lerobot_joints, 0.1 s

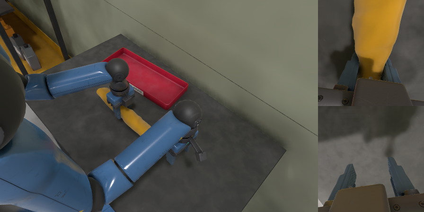R joints -4 0 103 0 -104 -92, 435 -192 113, 0 0 -100, 100 10 0, 60. L joints -21 -3 100 0 -97 -61, 392 92 74, 0 0 -100, -99 -13 0, 41. Torso joints 816. Base. Camera 140 -423 821, 40 47 -78, 79 -61 4
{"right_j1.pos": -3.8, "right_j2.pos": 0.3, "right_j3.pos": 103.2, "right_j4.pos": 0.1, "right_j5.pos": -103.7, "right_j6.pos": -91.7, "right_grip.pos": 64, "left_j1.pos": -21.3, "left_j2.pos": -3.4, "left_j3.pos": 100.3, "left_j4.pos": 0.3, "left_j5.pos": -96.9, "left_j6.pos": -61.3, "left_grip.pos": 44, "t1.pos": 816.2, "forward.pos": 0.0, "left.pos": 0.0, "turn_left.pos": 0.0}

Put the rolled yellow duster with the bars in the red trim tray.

{"right_j1.pos": -3.9, "right_j2.pos": 0.3, "right_j3.pos": 103.2, "right_j4.pos": 0.0, "right_j5.pos": -103.7, "right_j6.pos": -91.6, "right_grip.pos": 64, "left_j1.pos": -13.2, "left_j2.pos": -1.5, "left_j3.pos": 99.5, "left_j4.pos": 0.1, "left_j5.pos": -97.6, "left_j6.pos": -66.9, "left_grip.pos": 33, "t1.pos": 816.3, "forward.pos": 0.1, "left.pos": 0.1, "turn_left.pos": 0.0}
